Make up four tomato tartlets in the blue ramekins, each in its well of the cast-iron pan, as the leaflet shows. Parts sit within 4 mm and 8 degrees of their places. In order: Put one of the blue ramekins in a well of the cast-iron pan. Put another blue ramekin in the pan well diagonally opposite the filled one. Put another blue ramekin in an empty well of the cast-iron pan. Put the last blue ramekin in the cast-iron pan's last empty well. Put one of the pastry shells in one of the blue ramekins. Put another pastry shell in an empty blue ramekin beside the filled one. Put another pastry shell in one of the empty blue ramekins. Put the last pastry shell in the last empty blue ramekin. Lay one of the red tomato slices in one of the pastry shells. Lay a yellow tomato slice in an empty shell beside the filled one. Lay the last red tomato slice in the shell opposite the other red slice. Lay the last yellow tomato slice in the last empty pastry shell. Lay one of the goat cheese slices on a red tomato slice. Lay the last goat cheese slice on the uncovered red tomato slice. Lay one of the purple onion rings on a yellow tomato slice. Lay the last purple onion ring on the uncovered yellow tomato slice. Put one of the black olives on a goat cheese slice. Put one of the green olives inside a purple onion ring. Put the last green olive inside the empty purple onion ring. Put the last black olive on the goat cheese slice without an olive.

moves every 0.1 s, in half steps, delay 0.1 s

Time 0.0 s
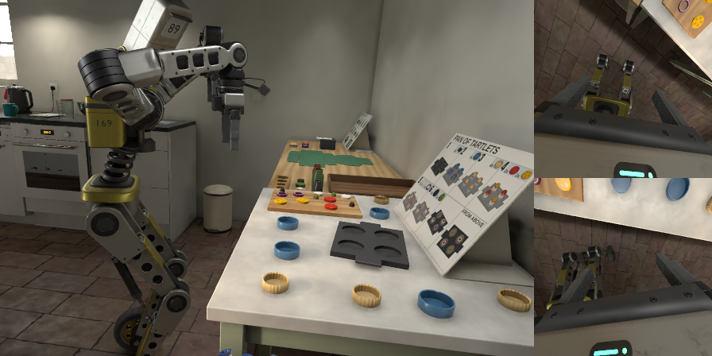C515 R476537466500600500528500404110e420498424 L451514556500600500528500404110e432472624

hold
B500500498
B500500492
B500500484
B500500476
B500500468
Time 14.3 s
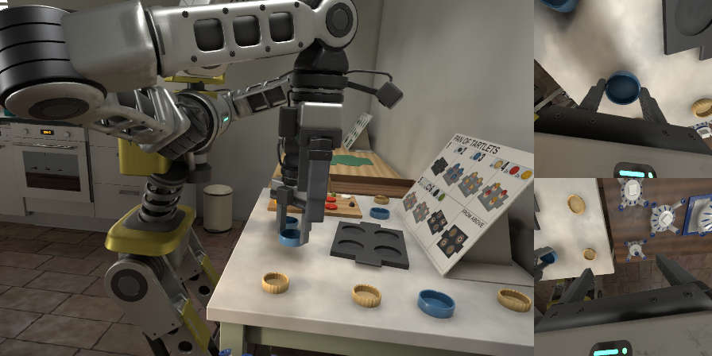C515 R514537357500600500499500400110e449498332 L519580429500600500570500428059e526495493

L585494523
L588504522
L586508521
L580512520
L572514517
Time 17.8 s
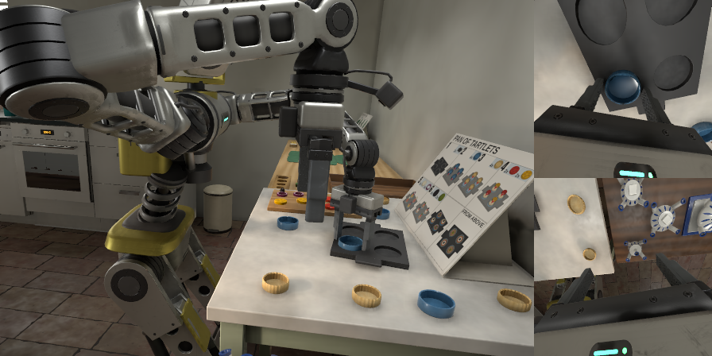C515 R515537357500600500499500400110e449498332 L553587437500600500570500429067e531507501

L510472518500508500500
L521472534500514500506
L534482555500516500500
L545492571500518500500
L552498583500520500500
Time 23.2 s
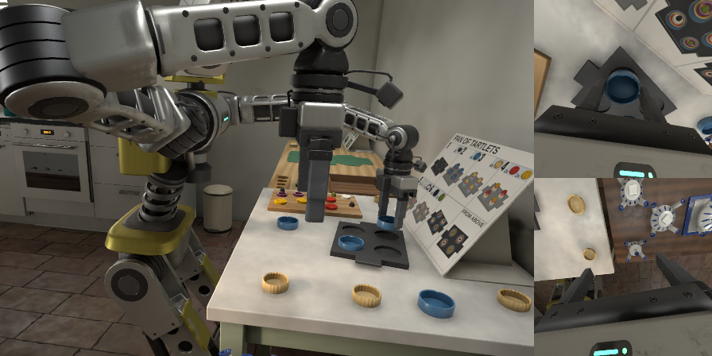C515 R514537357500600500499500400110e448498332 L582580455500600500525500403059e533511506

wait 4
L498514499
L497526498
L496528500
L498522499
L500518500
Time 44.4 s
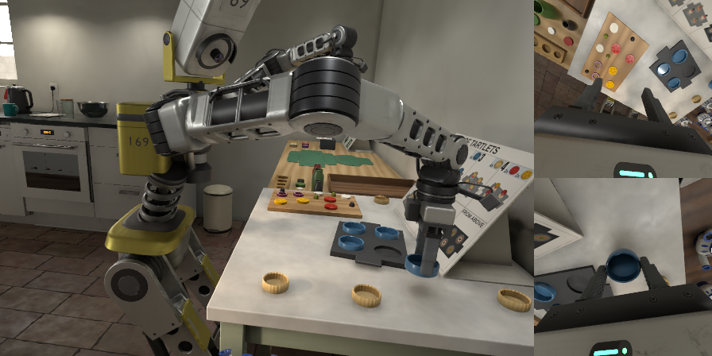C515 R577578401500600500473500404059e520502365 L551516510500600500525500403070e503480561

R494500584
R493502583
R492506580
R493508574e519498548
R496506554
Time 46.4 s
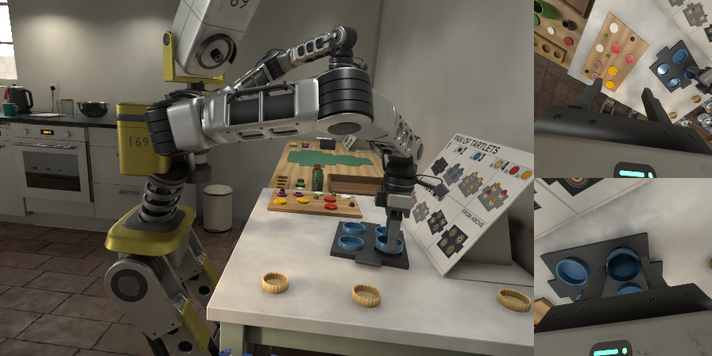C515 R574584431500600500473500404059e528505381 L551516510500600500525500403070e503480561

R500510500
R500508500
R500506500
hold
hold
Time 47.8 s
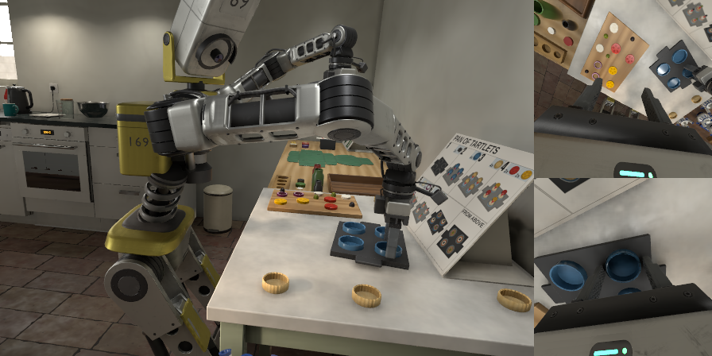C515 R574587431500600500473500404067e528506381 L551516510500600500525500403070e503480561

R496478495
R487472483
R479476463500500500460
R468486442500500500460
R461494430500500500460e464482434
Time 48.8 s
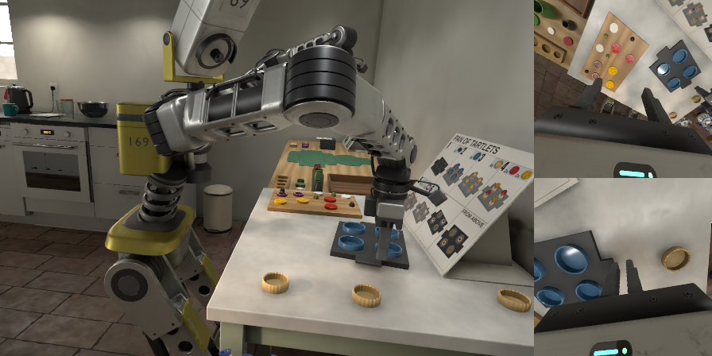C515 R560581407500600500473500404013e514500358 L551517510500600500525500403070e503480561

R460502429e443520440
R460502432e442518446
R467502444e448522455
R478500460e461522468
R488500478
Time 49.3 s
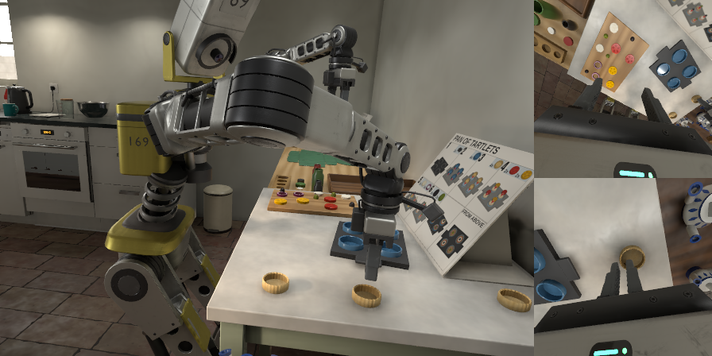C515 R550581389500600500473500404013e499505342 L551516510500600500525500403070e503480561

R495500490
hold
hold
R500500500
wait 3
R502516501
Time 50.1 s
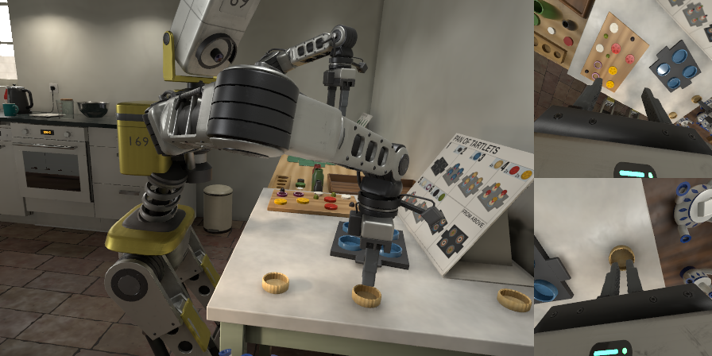C515 R548581386500600500473500404013e496507340 L551516510500600500525500403070e503480561

R502530504
R501532503
R500526500
R500520500
R500514500
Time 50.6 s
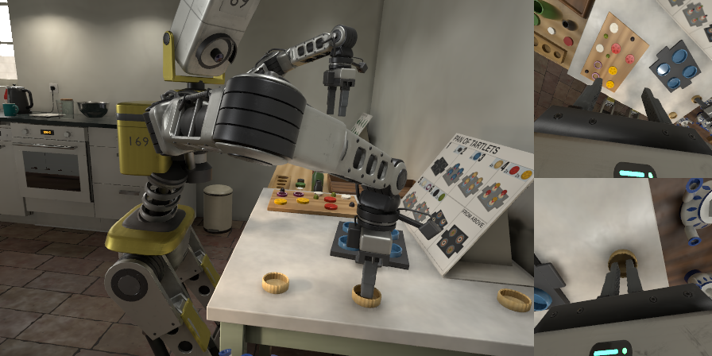C515 R548588386500600500473500404013e498509341 L551516510500600500525500403070e503480561

R500508500
R500504500500500500510
hold
hold
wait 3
R500490500
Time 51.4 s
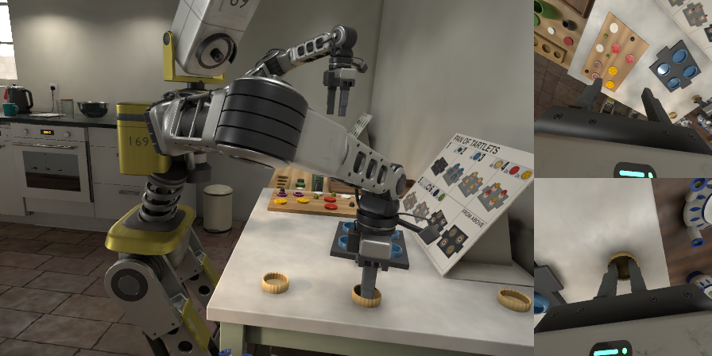C515 R548590386500600500473500404020e498510341 L551516510500600500525500403070e503480561

R500480500
R504468505
R509460515
R520462536
R533472556
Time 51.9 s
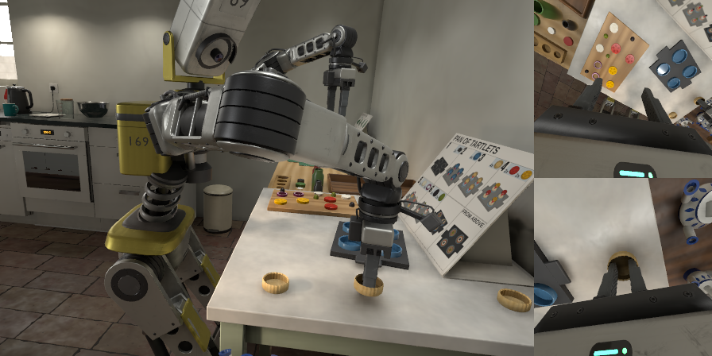C515 R550582389500600500473500404020e500507343 L551516510500600500525500403070e503480561

R542484569e559480552
R544496576e565484562
R545500578
R545502578
R545500578
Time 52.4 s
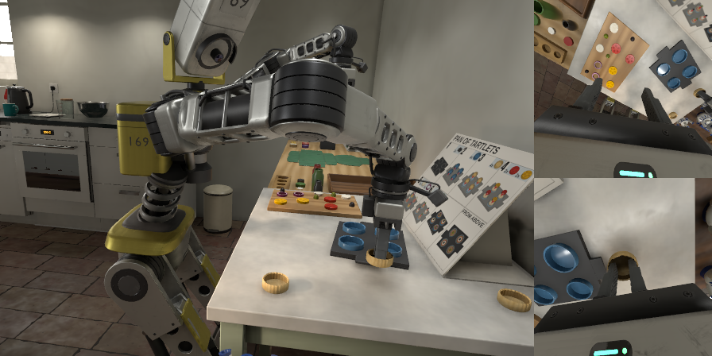C515 R560579406500600500473499404020e513504355 L551516510500600500525500403070e503480561

R545500578
R542500572
R538502564
R528500549
R517502530
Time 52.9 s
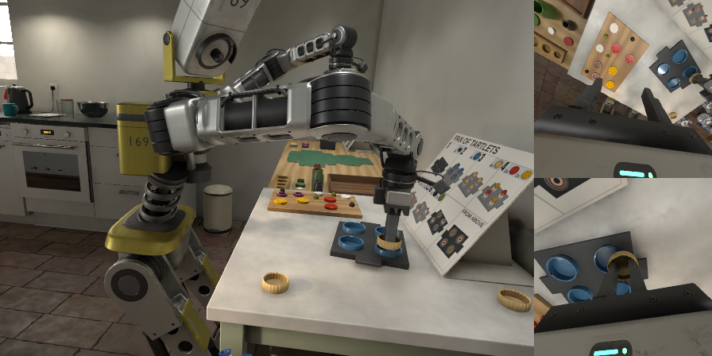C515 R572580428500600500473500404020e527506377 L551516510500600500525500403070e503480561

R509500515
hold
hold
R500500500
hold
hold
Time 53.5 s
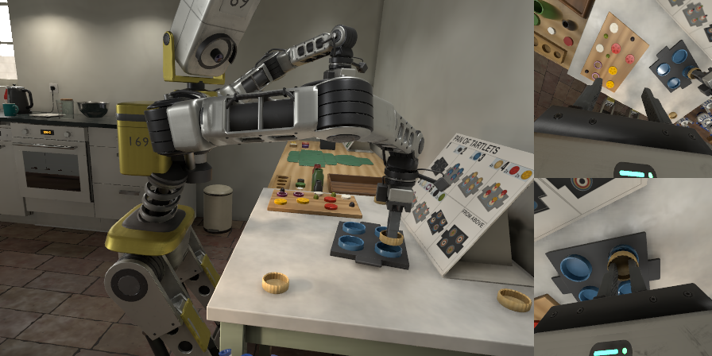C515 R574580431500600500473500404020e527507379 L551516510500600500525500403070e503480561

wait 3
R497512501
R494526501
R496528500e500506500
R498522499
R500516500
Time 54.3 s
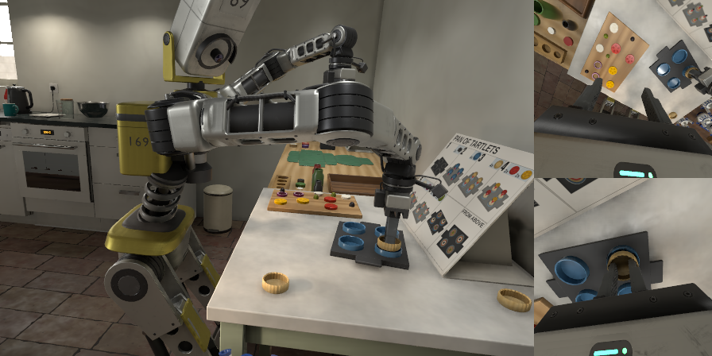C515 R573584431500600500473500404020e528508379 L551517510500600500525500403070e503480561

R500512500
R500508500
R500506500
hold
hold
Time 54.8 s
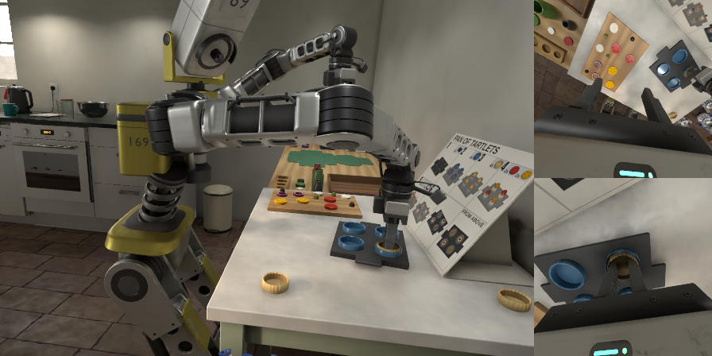C515 R573587431500600500473500404020e528510379 L551516510500600500525500403070e503480561

hold
R499500502500500500492
hold
hold
hold
R500494500
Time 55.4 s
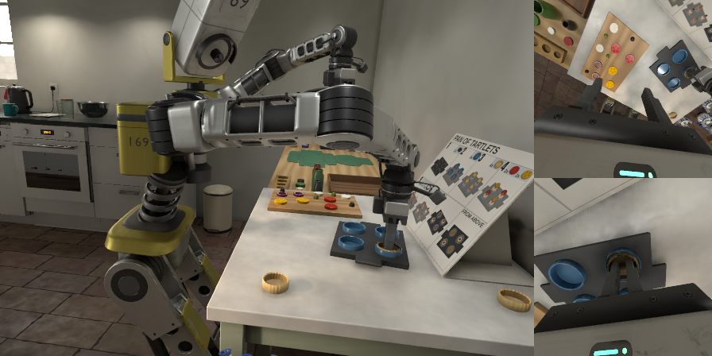C515 R573587431500600500473500404012e528510379 L551516510500600500525500403070e503480561

R500480500
R493472496502500501500
R480472487503500507500
R461480475502500511500
R441490465503500514500
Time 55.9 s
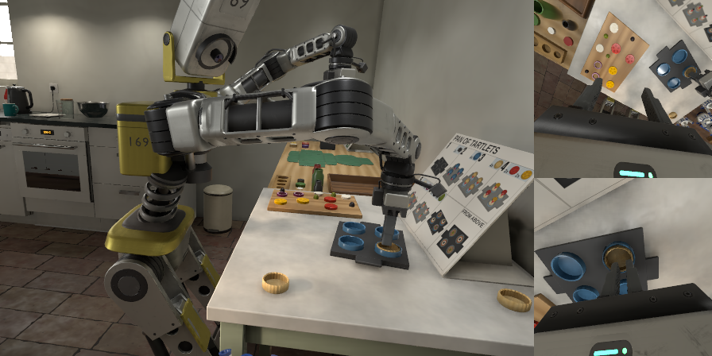C515 R570582429497600501473500404012e527507377 L551516510500600500525500403070e503480561

R429496460503500514500
R422500455505500515500
R420502454505500515500e460494439
R418502453504500517500
R417500455502500515500
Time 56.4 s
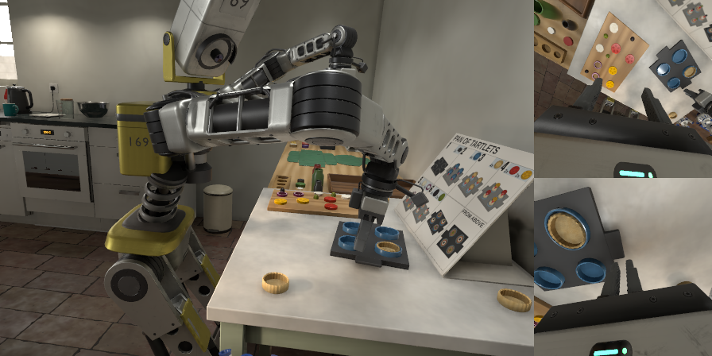C515 R550581417485599505473501404012e518506361 L551516510500600500525500403070e503480561

R418502453502500515500
R420502454505500515500
R420502454505500515500
R420500454504500517500e441506451
R420500454504500517500
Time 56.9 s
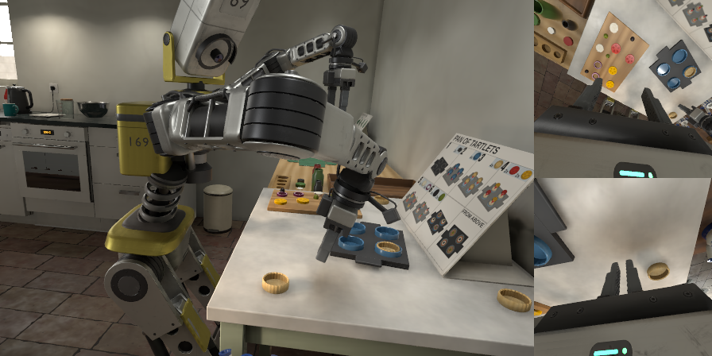C515 R526581404470595509473501404012e501508343 L551516510500600500525500403070e503480561

R424502456502500515500
R429502460503500514500
R442500468504498512500
R460500477502498508500
R477500488500500507500
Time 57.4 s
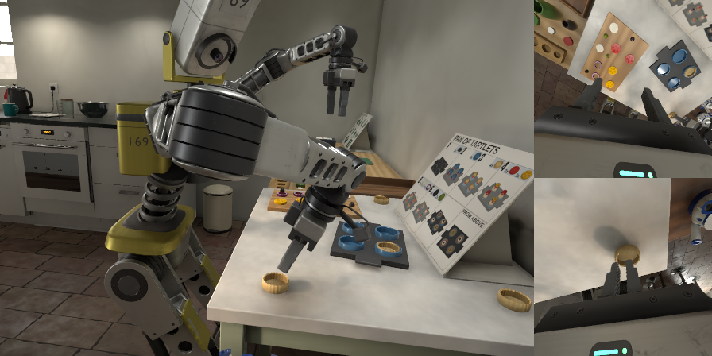C515 R509581395460591512474501404012e488512335 L551516510500600500525500403070e503480561

R490500494
hold
hold
hold
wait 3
R499514502
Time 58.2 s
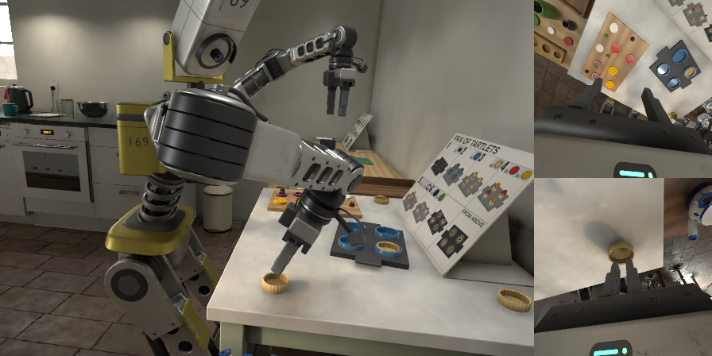C515 R507582393458590512473500404012e485513334 L551516510500600500525500403070e503480561

R499526502
R497528501
R500522500
R500516500
R500512500
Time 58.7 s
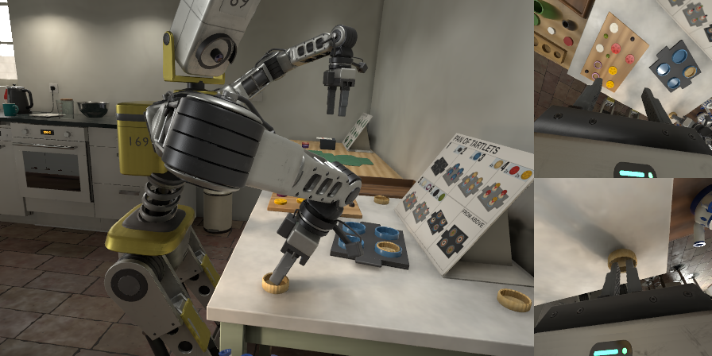C515 R507587393458590512473500404012e487514335 L551516510500600500525500403070e503480561

hold
R500502500500500500510
hold
hold
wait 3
R500492500
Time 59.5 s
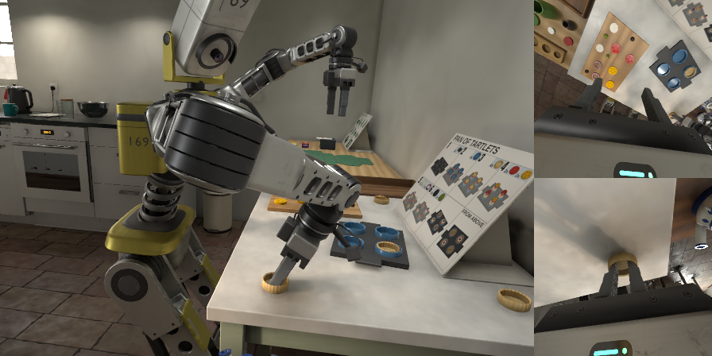C515 R507588393458590512473500404019e487515335 L551516510500600500525500403070e503480561

R502482501
R506468506e500482500
R515462514
R534466529
R553476543
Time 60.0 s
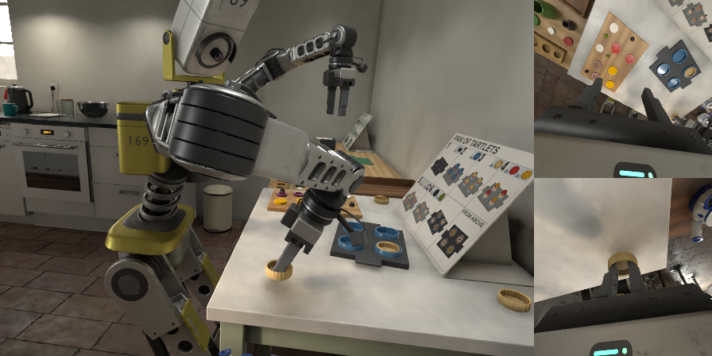C515 R509582396458590512473500404019e488512335 L551516510500600500525500403070e503480561

R566486556
R572496562
R575500564e578488564
R575500564
R575498564
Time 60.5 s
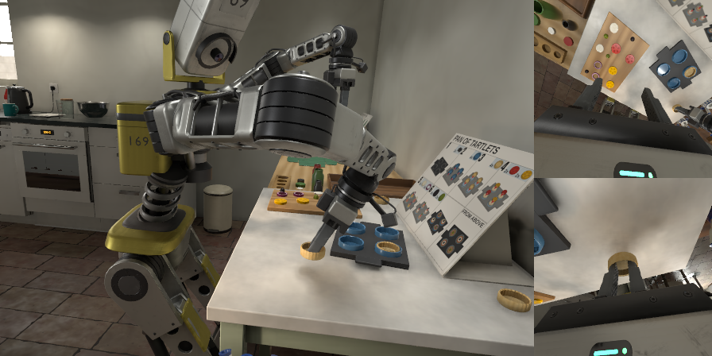C515 R528579411457590511474500404019e508508349 L551517510500600500525500403070e503480561

R575500564
R576500563
R575500562
R568500557
R559500549e532506570
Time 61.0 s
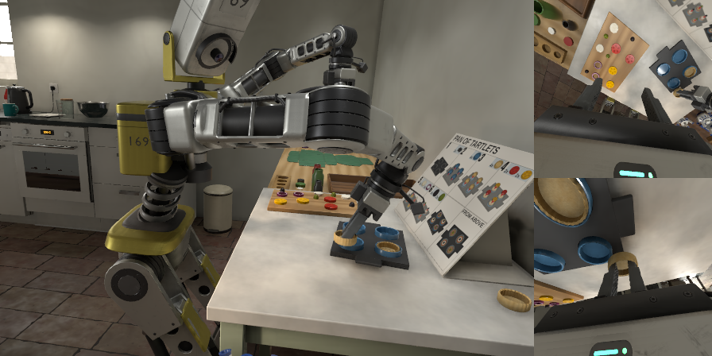C515 R550579430457590512473500404019e526511373 L551516510500600500525500403070e503480561

R542500534
R527500522
R514500511
R507500504
hold
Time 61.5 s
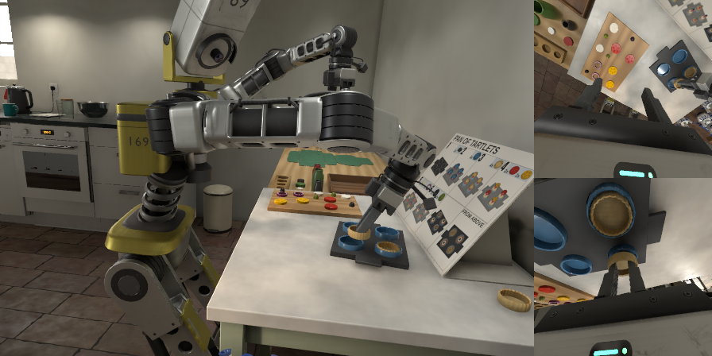C515 R557579436458590512473500404019e529511382 L551516510500600500525500403070e503480561

hold
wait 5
R489504502
R478508505
R479514503
R487518501
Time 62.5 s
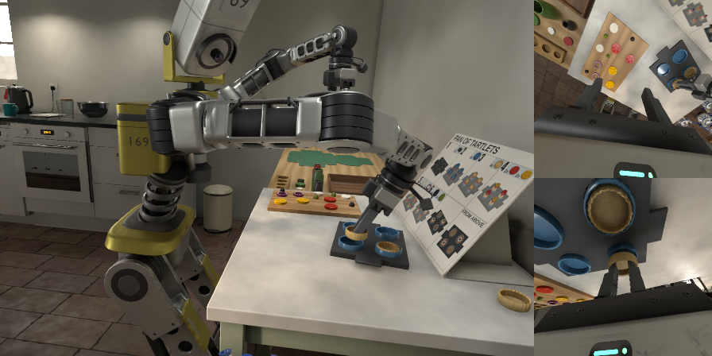C515 R554580437458590512473500404019e529512380 L551516510500600500525500403070e503480561

R494522501
R499522502
R500516500
R500512500
R500508500
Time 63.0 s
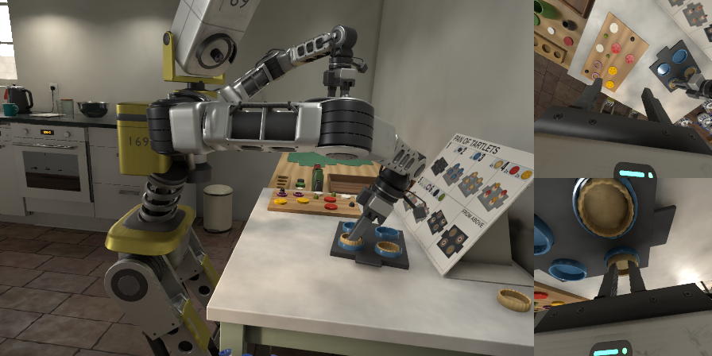C515 R553585437458590512473500404019e529514380 L551516510500600500525500403070e503480561

R500506500
hold
R500502500
hold
hold
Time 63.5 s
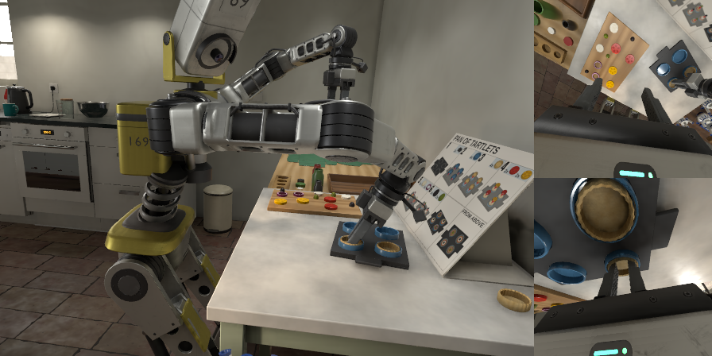C515 R553586437458590512473500404019e529515380 L551516510500600500525500403070e503480561

hold
R500500500500500500493
hold
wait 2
R500492500
R500480500
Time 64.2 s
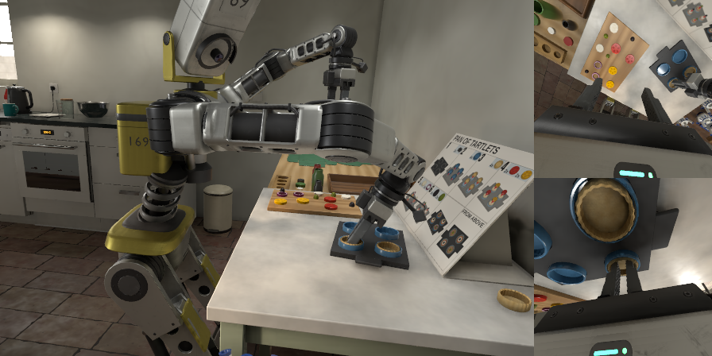C515 R553586437458590512473500404012e529515380 L551516510500600500525500403070e503480561

R504472493500506500500
R512474481500516500500
R520482472499526497500
R524490466499534497500
R525496464500536500500e484494466
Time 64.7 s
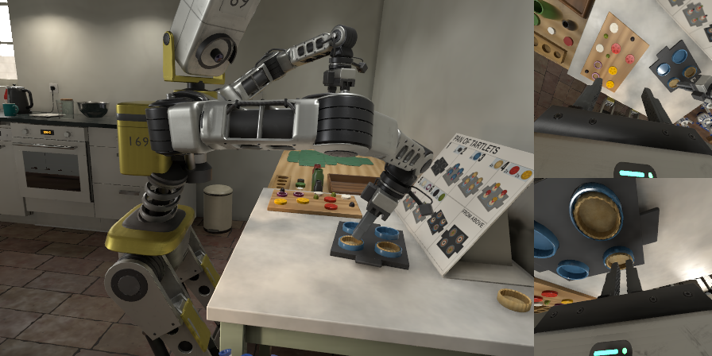C515 R556580433460590516463500407012e527512376 L551516510500600500525500403070e503480561

R525500464500536500500e484494469
R525502464498536499500e487496473
R525500464498536499500
R526500462498536499500
R526500462499536497500
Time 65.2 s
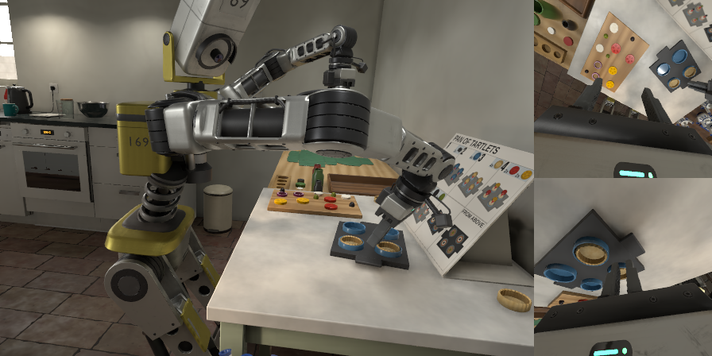C515 R562580424468591528434500425012e523511368 L551517510500600500525500403070e503480561

R525502464499536497500
R525502464498536499500
R525500464498536499500
R527500465498536499500
R527502465498536499500
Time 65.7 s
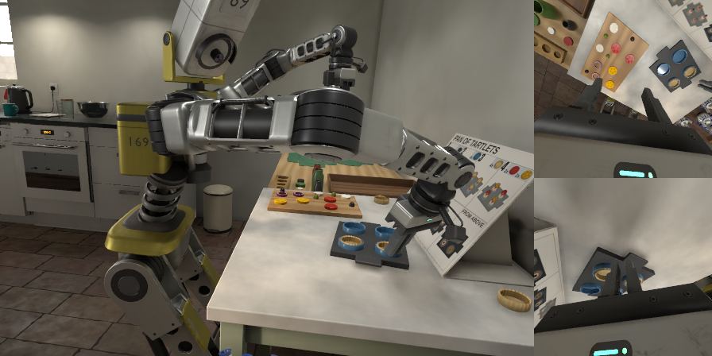C515 R569580413481591536412500452012e519511361 L551516510500600500525500403070e503480561

R529502466498538499500
R530500467498536499500e492494490
R530500467498536499500e493490493
R531500470500536500500
R533502471499536502500
